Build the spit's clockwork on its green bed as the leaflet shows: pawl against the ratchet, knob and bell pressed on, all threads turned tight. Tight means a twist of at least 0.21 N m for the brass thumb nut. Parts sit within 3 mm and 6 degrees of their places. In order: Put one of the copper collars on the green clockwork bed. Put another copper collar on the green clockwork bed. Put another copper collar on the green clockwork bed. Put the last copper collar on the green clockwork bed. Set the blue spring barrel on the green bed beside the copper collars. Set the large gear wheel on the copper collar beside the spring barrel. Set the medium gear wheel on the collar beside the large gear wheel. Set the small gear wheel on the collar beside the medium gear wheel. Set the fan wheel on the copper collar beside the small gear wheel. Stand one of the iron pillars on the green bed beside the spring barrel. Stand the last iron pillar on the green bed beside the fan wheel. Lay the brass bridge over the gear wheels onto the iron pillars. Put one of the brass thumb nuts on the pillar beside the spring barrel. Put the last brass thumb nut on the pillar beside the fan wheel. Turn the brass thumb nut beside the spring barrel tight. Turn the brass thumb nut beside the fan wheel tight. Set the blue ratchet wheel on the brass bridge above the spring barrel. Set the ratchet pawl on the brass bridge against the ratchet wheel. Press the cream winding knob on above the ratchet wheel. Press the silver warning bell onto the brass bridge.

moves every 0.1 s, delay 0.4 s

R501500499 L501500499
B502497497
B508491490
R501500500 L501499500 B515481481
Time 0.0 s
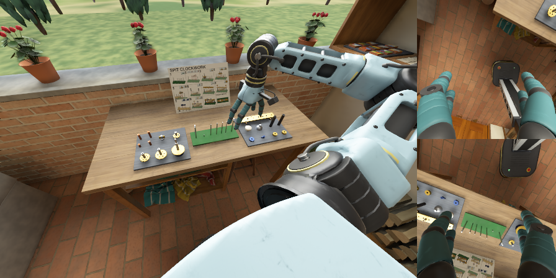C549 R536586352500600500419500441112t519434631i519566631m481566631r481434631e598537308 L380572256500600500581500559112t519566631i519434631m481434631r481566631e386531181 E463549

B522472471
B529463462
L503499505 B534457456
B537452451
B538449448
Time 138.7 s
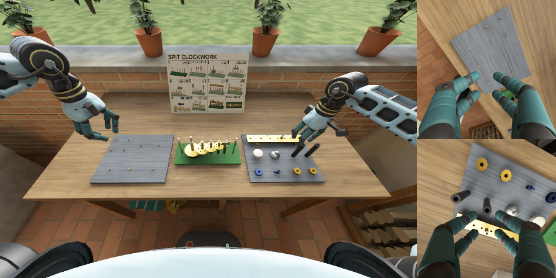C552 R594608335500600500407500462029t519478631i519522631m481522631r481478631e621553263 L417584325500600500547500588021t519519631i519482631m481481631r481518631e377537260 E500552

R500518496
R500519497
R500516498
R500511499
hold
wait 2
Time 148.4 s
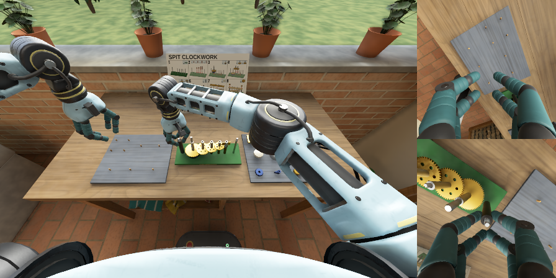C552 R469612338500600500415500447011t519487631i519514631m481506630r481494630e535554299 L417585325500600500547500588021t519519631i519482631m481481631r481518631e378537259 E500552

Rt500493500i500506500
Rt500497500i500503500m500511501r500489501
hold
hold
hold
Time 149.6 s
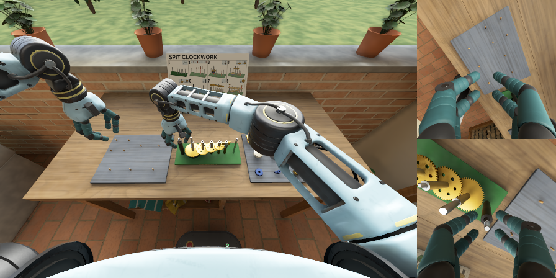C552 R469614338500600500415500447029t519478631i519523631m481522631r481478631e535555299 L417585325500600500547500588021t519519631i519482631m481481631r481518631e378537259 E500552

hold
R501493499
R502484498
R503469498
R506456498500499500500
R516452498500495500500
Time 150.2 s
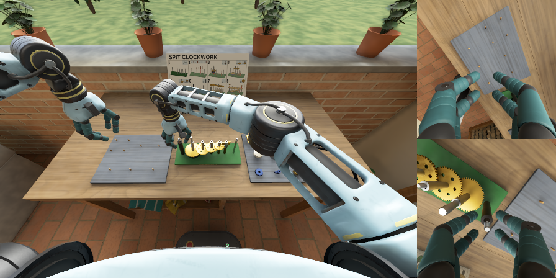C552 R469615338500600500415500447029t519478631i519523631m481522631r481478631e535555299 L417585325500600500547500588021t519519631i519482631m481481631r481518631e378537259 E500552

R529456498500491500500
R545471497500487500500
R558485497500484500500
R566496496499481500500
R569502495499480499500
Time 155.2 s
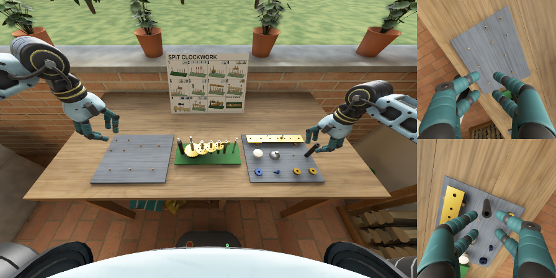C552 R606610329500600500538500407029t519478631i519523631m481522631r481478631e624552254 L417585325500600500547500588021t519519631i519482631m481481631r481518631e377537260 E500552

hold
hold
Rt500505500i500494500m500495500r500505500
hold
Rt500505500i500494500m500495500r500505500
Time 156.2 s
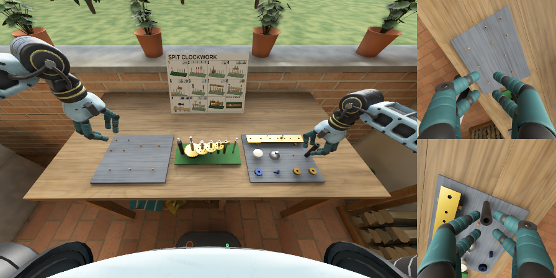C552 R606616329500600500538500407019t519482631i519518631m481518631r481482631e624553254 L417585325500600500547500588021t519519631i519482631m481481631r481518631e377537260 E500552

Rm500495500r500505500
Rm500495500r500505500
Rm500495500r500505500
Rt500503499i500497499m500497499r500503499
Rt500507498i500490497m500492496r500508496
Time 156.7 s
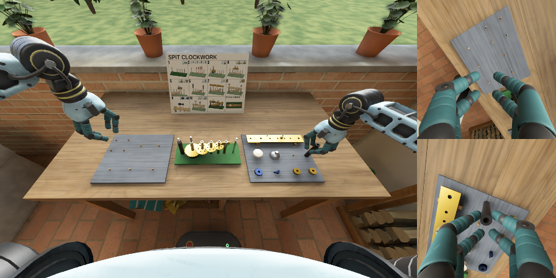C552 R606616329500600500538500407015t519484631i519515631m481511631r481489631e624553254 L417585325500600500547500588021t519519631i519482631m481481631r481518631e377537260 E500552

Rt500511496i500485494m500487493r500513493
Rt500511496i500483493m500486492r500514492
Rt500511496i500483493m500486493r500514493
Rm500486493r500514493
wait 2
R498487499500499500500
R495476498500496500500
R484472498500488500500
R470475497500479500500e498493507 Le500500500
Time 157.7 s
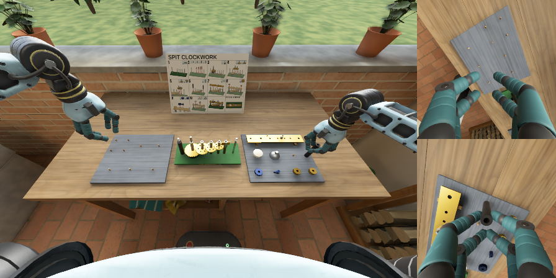C552 R606616329500600500538500407011t519486631i519514631m481505630r481495630e624553254 L417585325500600500547500588021t519519631i519482631m481481631r481518631e377537260 E500552

R454478497500468500500
R442478497500460500500
R436477497500454500500
R433476497500452500500
R433476497500451500500
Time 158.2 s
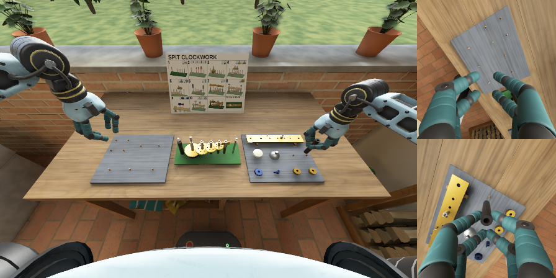C552 R600607328500600500551500414011t519487631i519514631m481505630r481495630e624552255 L417584325500600500547500588021t519519631i519482631m481481631r481518631e377537260 E500552

R433476498500451500500
R434476499499451501500e476492539
R434476501499451501500e471488541
R434476502500451501500e467488541
R434476503500452501500
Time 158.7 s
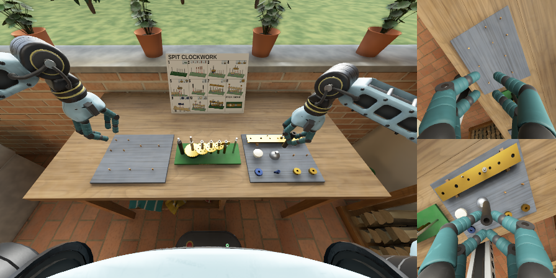C552 R574598328501600501593500464011t519487631i519514631m481505630r481495630e620550265 L417584325500600500547500588021t519519631i519482631m481481631r481518631e377537260 E500552

R437477503500454501500
R442480503500458500500
R454486503500467500500
R468493502500477501500
R483499500500487501500
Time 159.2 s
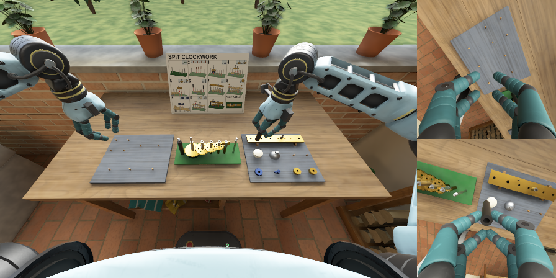C552 R549589329500600500597500526011t519487631i519514631m481505630r481495630e608546281 L417584325500600500547500588021t519519631i519482631m481481631r481518631e377537260 E500552

R493503499
hold
R501502499
hold
hold
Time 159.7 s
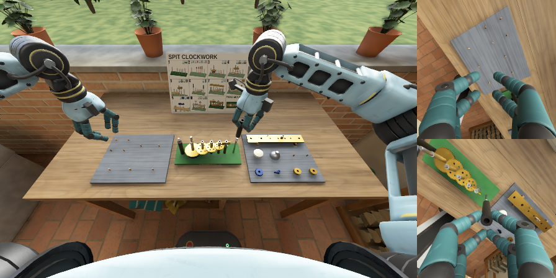C552 R532584330501600500576500565011t519487631i519514631m481505630r481495630e596544292 L417584325500600500547500588021t519519631i519482631m481481631r481518631e378537259 E500552

hold
hold
hold
hold
R502499499
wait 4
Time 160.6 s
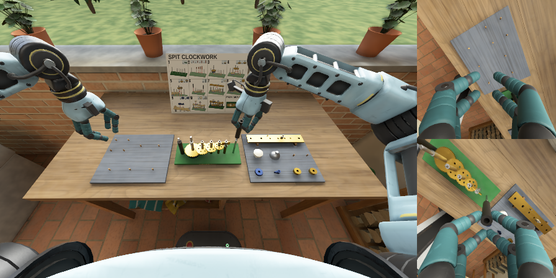C552 R531585331500600500574500567011t519487631i519514631m481505630r481495630e596544292 L417584325500600500547500588021t519519631i519482631m481481631r481518631e377537259 E500552

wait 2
R501500499
R500502499
R500505499
R500508499
R501509499
R501508499
R501506499
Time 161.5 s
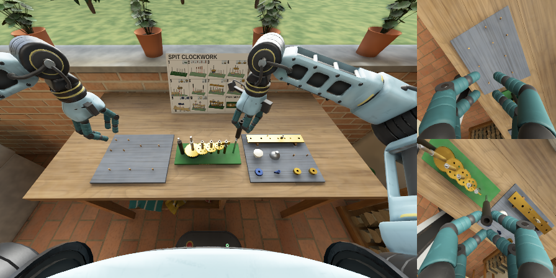C552 R531586331500600500575500567011t519487631i519514631m481505630r481495630e596544292 L417584325500600500547500588021t519519631i519482631m481481631r481518631e377537259 E500552

R501504499
hold
hold
hold
R501506499
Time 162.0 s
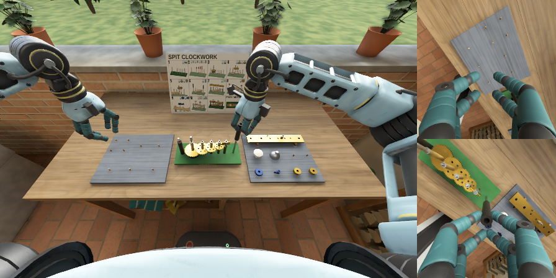C552 R531589331500600500574500567011t519487631i519514631m481505630r481495630e596546292 L417584325500600500547500588021t519519631i519482631m481481631r481518631e377537259 E500552

R501513499
R501524499
R500532499
R500538499
R500540499
R501538499
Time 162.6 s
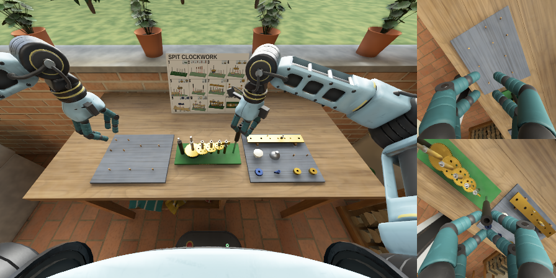C552 R531591331500600500575500567011t519487631i519514631m481505630r481495630e596547292 L417584325500600500547500588021t519519631i519482631m481481631r481518631e377537259 E500552

R501533498
R501526498
R501519499t500507497i500487495m500489495r500511495
R501511499t500503499i500495498m500496498r500504498
Rt500499500i500501500m500501500r500499500
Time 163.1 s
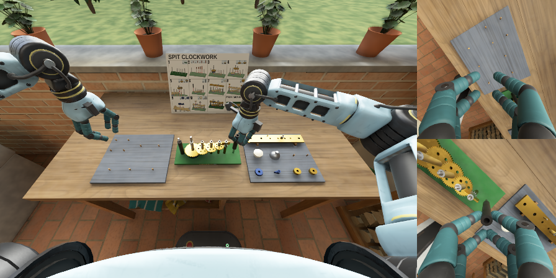C552 R531605331500600499575500567011t519487631i519514631m481505630r481495630e596553292 L417584325500600500547500588021t519519631i519482631m481481631r481518631e377537259 E500552

R500501499t500497500i500503500m500503500r500497500
Rt500495500i500505500m500505500r500495500
Rt500490500i500511500m500514500r500486500
Rt500494500i500508500
Ri500503500m500511500r500489500
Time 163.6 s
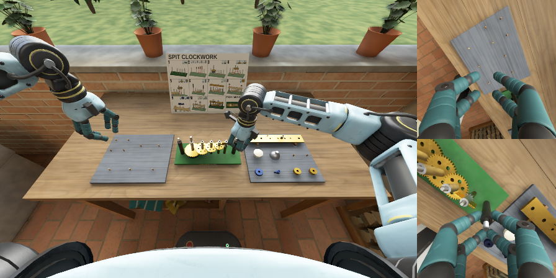C552 R531614331500600499575500567012t519486631i519514631m481506630r481494630e597556291 L417584325500600500547500588021t519519631i519482631m481481631r481518631e377537259 E500552

hold
hold
hold
R501500499
hold
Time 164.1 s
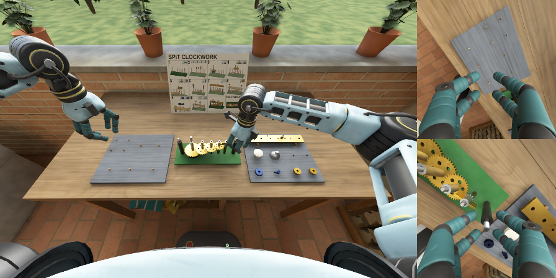C552 R531614331500600500575500567031t519477631i519524631m481519631r481481631e597556291 L417584325500600500547500588021t519519631i519482631m481481631r481518631e377537259 E500552

R501501499
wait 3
R501493499
R501485499t500494500i500506500m500507500r500493500
R501470499501499500500t500486500i500514500m500515500r500485500
R503459500501498500500
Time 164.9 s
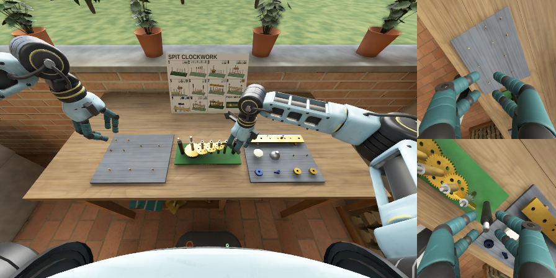C552 R531615331500600500575500567029t519477631i519523631m481522631r481478631e597556291 L417584325500600500547500588021t519519631i519482631m481481631r481518631e377537259 E500552

R511458503500495500500i500510500e505481498
R520466507500490500500m500504500r500496500e507483495
R532484513499485500500
R541502517500480500500
R547516520500478500500
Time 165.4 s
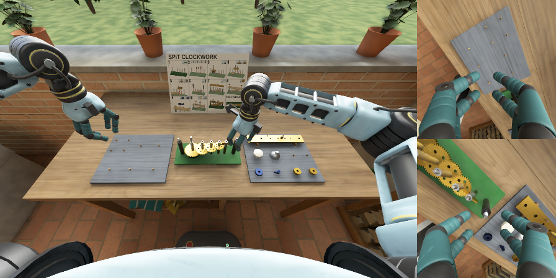C552 R532605331500600501574499568053t519465631i519534631m481535631r481465631e597553291 L417584325500600500547500588021t519519631i519482631m481481631r481518631e377537259 E500552

R549524520500476500500
R550527520500476499500
R550528520500476499500
R550528521501476499500
R549528521501476500500
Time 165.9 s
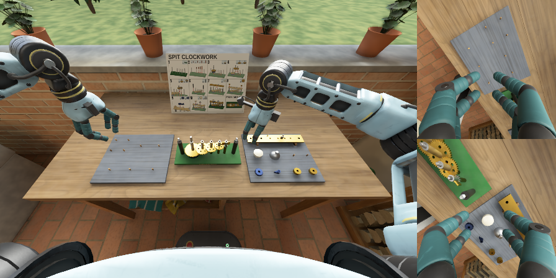C552 R546602337499600500555500583057t519463631i519537631m481537631r481463631e603550287 L417584325500600500547500588021t519519631i519482631m481481631r481518631e377537259 E500552

R548528520501476500500
R546527519501477500500
R538524516501481499500
R529520511501486499500
R517515506501492499500
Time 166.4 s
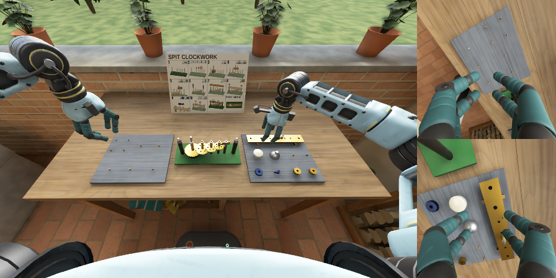C552 R564613345500600500527500596057t519463631i519537631m481537631r481463631e608554282 L417584325500600500547500588021t519519631i519482631m481481631r481518631e377537259 E500552

R508510503
hold
R500503499
R500501499
hold
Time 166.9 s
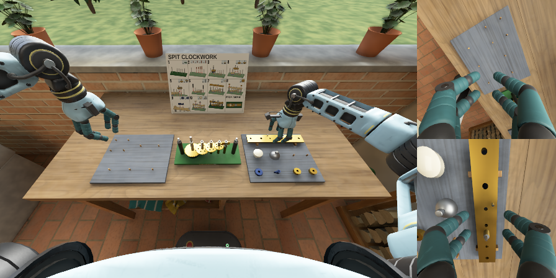C552 R579623352500600500501500600057t519463631i519537631m481537631r481463631e608558281 L417584325500600500547500588021t519519631i519482631m481481631r481518631e377537259 E500552

hold
hold
hold
hold
R499499499
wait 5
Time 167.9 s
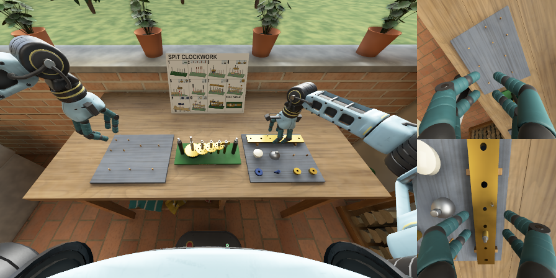C552 R580624352500600500501500600057t519463631i519537631m481537631r481463631e608558281 L417584325500600500547500588021t519519631i519482631m481481631r481518631e377537259 E500552

hold
R499503498
R499507496
R499511496
R500512497
R500510499
R500506499
hold
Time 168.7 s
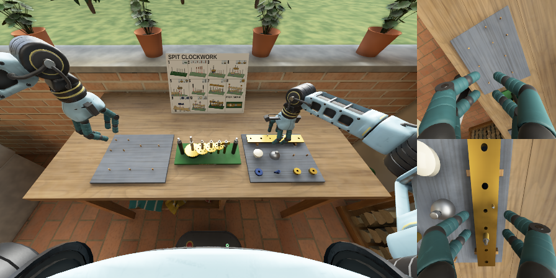C552 R579626352500600500501500600057t519463631i519537631m481537631r481463631e608559281 L417584325500600500547500588021t519519631i519482631m481481631r481518631e377537259 E500552

hold
Rt500505500i500495500m500495500r500505500
hold
Rt500505500i500495500m500495500r500505500
Rt500505500i500495500m500495500r500505500
Rt500505500i500495500m500495500r500505500
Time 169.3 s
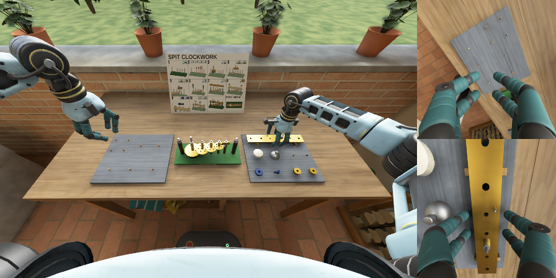C552 R579629351500600500501500600057t519463631i519537631m481537631r481463631e608560281 L417584325500600500547500588021t519519631i519482631m481481631r481518631e377537259 E500552

Rt500505500i500495500m500495500r500505500
Rt500502500i500495500m500495500r500505500
Rt500501500i500499500m500499500r500501500
Rt500507498i500490497m500490498r500509498
R500500499t500513496i500481494m500481495r500519495
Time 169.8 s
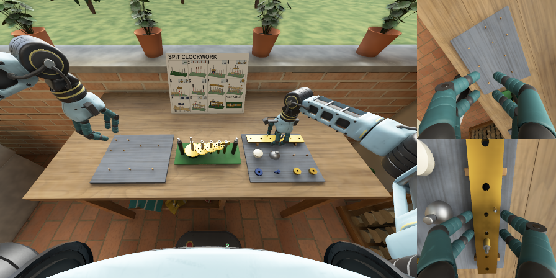C552 R579629351500600500501500600045t519470631i519531631m481531631r481469631e608560281 L417584325500600500547500588021t519519631i519482631m481481631r481518631e377537259 E500552

Rt500518495i500474492m500474492r500526492
Ri500475492
Rr500524492
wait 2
R500493499
R499484499
R493468497
R483453495
R470443492
R459443489e493480509
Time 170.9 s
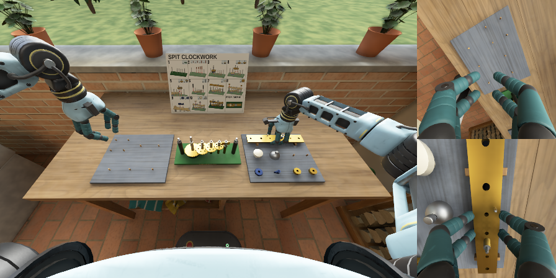C552 R579629351500600500501500600038t519473631i519527631m481527631r481473631e608560281 L417584325500600500547500588021t519519631i519482631m481481631r481518631e377537259 E500552

R449451488e487483514
R441462486e483485517
R437472485
R434479484
R434483483
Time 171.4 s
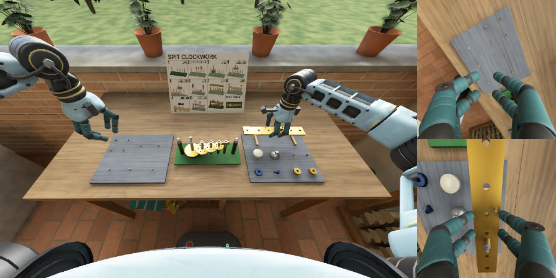C552 R569610349500600501501499600038t519473631i519527631m481527631r481473631e608554282 L417584325500600500547500588021t519519631i519482631m481481631r481518631e377537259 E500552

R433485483
R434486483
R434486483500499501500
R434485483
R434485483
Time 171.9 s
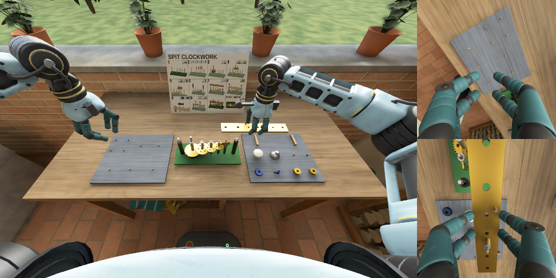C552 R543601344501600501501499600038t519473631i519527631m481527631r481473631e599550289 L417584324500600500547500588021t519519631i519482631m481481631r481518631e377537259 E500552

R436486484
R441489485
R454496488
R468503491
R484509494
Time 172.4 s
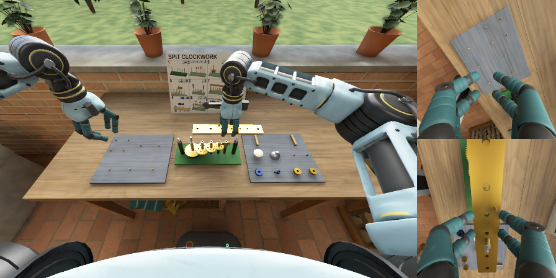C552 R515596338500600500500500600038t519473631i519527631m481527631r481473631e583548298 L417584324500600500547500588021t519519631i519482631m481481631r481518631e377537259 E500552

R494510497
R499508498
R500504499
R501501498500500500500
hold
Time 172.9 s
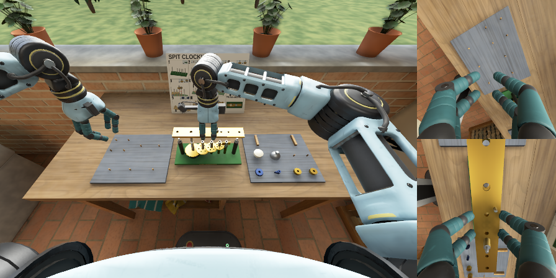C552 R500597334500600500500500600038t519473631i519527631m481527631r481473631e570548302 L417584325500600500547500588021t519519631i519482631m481481631r481518631e378537259 E500552

hold
R501497499
hold
hold
hold
hold
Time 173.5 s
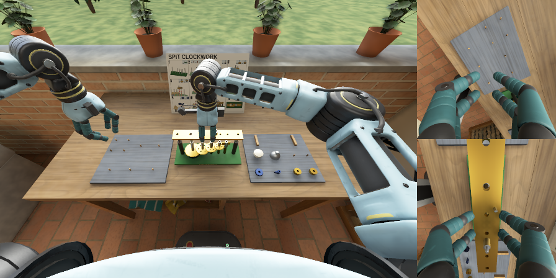C552 R499600334500600500500500600038t519473631i519527631m481527631r481473631e569549302 L417584324500600500547500588021t519519631i519482631m481481631r481518631e378537259 E500552

hold
hold
hold
R502497498
R503497498
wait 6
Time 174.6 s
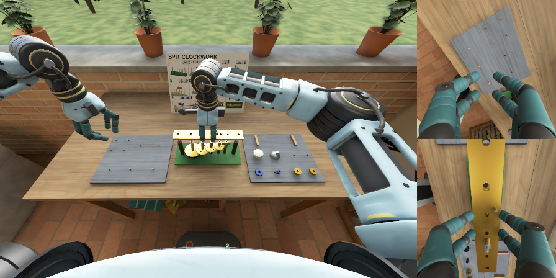C552 R500600334500600500500500600038t519473631i519527631m481527631r481473631e569549302 L417584324500600500547500588021t519519631i519482631m481481631r481518631e377537259 E500552

hold
R500497498
R500498498t500515496m500475491
R500501498
R500504498
R500506498
R501507498
R501507498
R501507499
R501505499
R501503499
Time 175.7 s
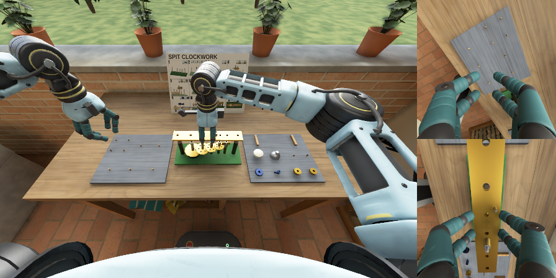C552 R499601334500600500500500600038t519473631i519527631m481527631r481473631e569550302 L417584324500600500547500588021t519519631i519482631m481481631r481518631e378537259 E500552

R501501498
hold
hold
hold
hold
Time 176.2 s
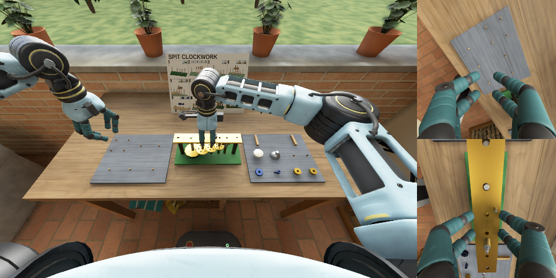C552 R499605334500600500500500600038t519473631i519527631m481527631r481473631e569552302 L417584324500600500547500588021t519519631i519482631m481481631r481518631e378537259 E500552

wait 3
R502498499
R502499499
R502501499
R501502499
R501503498
R501502498
R501501498
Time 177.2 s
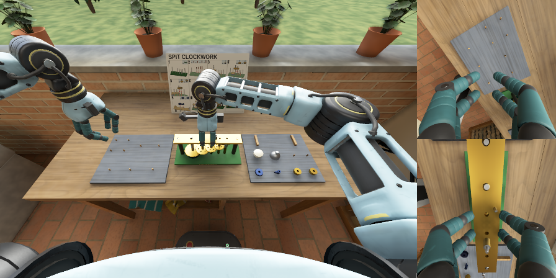C552 R499606334500600500500500600038t519473631i519527631m481527631r481473631e569552302 L417584324500600500547500588021t519519631i519482631m481481631r481518631e378537259 E500552

R501499499
hold
hold
hold
hold
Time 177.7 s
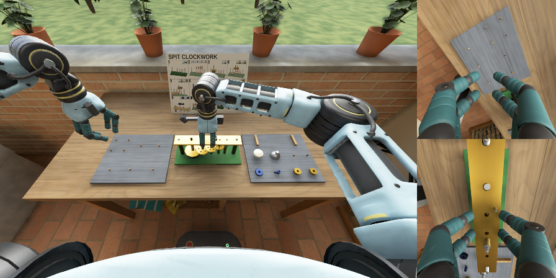C552 R499608334500600500500500600038t519473631i519527631m481527631r481473631e569553302 L417584324500600500547500588021t519519631i519482631m481481631r481518631e378537259 E500552

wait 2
R501498498
R501502498t500511498i500481495m500481494r500519495
Rt500504500i500494499m500493499r500506499
R501500499t500499500i500501500m500501500r500499500
Rt500497500i500503500m500503500r500497500
Rt500495500i500505500m500505500r500495500
Rt500491500i500509500m500509500r500491500
Rt500493500i500507500m500507500
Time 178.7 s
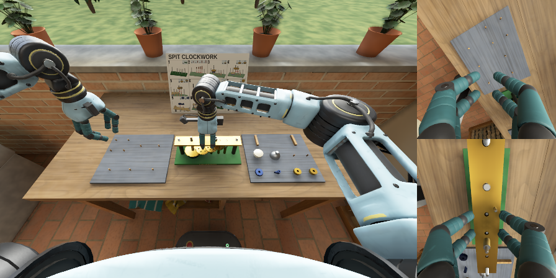C552 R499609334500600500500500600038t519473631i519528631m481527631r481473631e569554302 L417584324500600500547500588021t519519631i519482631m481481631r481518631e378537259 E500552

Rr500495500
hold
hold
hold
hold
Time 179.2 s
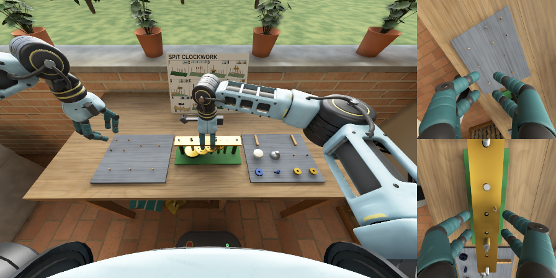C552 R499609334500600500500500600055t519464631i519536631m481536631r481465631e569553302 L417584325500600500547500588021t519519631i519482631m481481631r481518631e378537259 E500552

R501492499
R501482499t500506500i500494500m500494500r500506500
R501468499t500512500i500488500m500488500r500512500
R503460498t500512500i500488500m500488500r500512500
R513464495t500512500i500488500m500488500r500512500
R525476492t500503499i500496499m500496499r500504499
R542489489t500508498i500488497m500488497r500512497
R556499486t500502499i500497499m500497499r500503499
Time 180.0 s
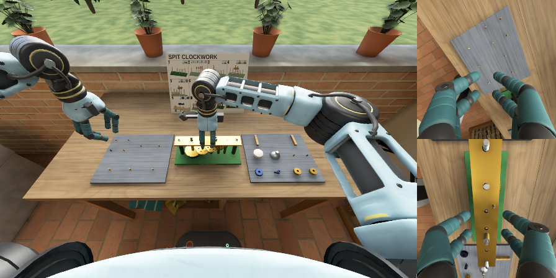C552 R499606334500600500500500600053t519466631i519535631m481535631r481465631e569551302 L417584325500600500547500588021t519519631i519482631m481481631r481518631e378537259 E500552

R566504484t500507498i500489497m500489497r500511497
R570507482t500500501i500500501m500500501r500500501e560501472
R571507481t500503500i500494499m500494499r500506499e560502466
R571507481t500497502i500503502m500503502r500497502
R572507481t500504499i500494498m500494498r500506498
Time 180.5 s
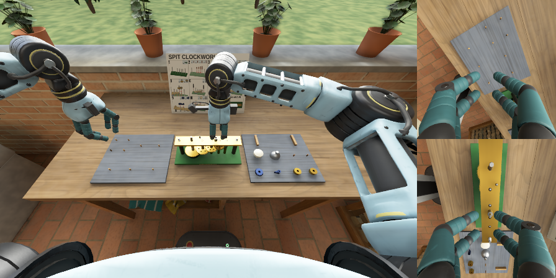C552 R508595332500600501500499600024t519480630i519520630m481520630r481480630e581548300 L417584325500600500547500588021t519519631i519482631m481481631r481518631e378537259 E500552

R572507481t500498501i500504502m500504502r500496502
R572507481
R571507481
R571507481
R571507481i500501500m500501500r500499500
